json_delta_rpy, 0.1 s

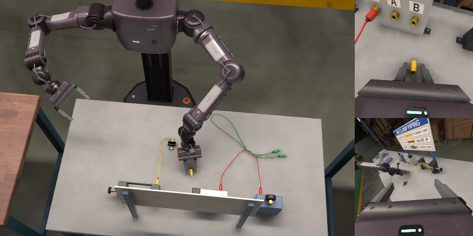R 506 -247 324, 45 81 -39, 73 -58 -36, 110. L 641 268 16, 65 16 -74, 24 -97 0, 34. Base. Camera 1311 287 1954, -44 -5 -90, -10 99 -1

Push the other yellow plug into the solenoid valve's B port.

{"left": {"grip": 0.00}}
